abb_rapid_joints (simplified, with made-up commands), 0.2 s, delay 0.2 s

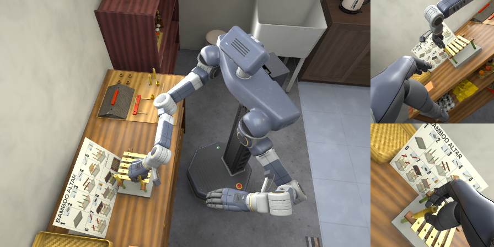R joints -22 79 -64 46 27 -92 74, 593 138 237, 1 -2 -100, 97 -25 2, 9, tips 15 34 124, 24 57 125, 6 58 125, -11 43 56, -22 42 51. L joints 100 70 -38 101 113 -104 -31, 313 410 395, 19 -15 -97, -77 60 -24, 96, tips 15 12 123, 21 -106 124, 4 -106 125, -13 -107 122, -28 -104 102. Torso joints 623. Base. Camera 550 594 1374, -20 -49 -85, -92 38 0
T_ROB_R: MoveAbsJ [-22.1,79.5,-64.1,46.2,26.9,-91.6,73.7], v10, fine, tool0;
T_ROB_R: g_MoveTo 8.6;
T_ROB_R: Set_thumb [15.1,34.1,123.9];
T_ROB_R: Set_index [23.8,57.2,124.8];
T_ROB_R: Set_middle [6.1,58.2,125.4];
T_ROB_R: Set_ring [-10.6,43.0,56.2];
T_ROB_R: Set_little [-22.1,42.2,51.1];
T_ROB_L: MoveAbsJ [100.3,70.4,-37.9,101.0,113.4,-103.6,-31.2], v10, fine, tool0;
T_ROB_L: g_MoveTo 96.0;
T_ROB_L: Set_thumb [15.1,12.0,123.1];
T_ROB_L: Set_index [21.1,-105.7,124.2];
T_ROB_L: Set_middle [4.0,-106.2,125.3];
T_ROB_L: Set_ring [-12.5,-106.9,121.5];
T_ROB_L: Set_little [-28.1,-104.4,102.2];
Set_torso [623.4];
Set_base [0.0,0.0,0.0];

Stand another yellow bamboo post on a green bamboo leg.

T_ROB_R: MoveAbsJ [-22.3,78.6,-66.5,45.8,27.2,-90.6,75.0], v50, fine, tool0;
T_ROB_R: g_MoveTo 0.0;
T_ROB_R: Set_thumb [14.9,42.0,122.0];
T_ROB_R: Set_index [23.4,55.4,124.1];
T_ROB_R: Set_middle [6.0,52.3,122.5];
T_ROB_R: Set_ring [-10.2,42.7,56.3];
T_ROB_R: Set_little [-21.7,42.2,51.2];
T_ROB_L: MoveAbsJ [100.4,70.2,-38.0,101.2,113.2,-103.5,-31.2], v10, fine, tool0;
Set_torso [624.4];
